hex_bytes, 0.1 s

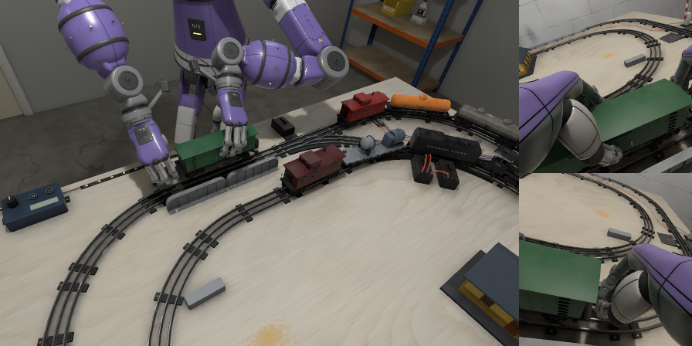R -171 568 570, 26 96 9, 32 0 -95, 6, tips 16 38 123, 21 58 124, 4 61 125, -13 60 122. L -62 537 641, -25 94 -23, -50 8 86, 46, tips 14 -15 124, 21 -77 125, 4 -76 125, -13 -76 122. Camera 642, 5 70 72, 100 -7 0

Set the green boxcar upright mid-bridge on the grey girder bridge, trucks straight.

7FF7FA800800800800D4E7FE7F27FC8008008008008008008008008007F880380A7F680F806AAA800800800800800800800800800800800800
